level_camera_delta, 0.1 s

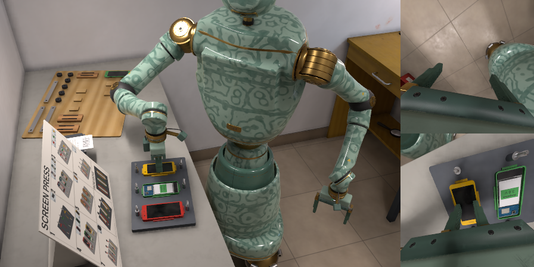R -141 909 992, 0 100 -1, 14 -1 -99, 28. L 515 1217 1038, 0 100 -1, -87 0 49, 110. Base. Camera 1744, 0 61 79, 100 0 0

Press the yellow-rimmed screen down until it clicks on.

R499501498500500499499 L499499499500500500500 B500500500
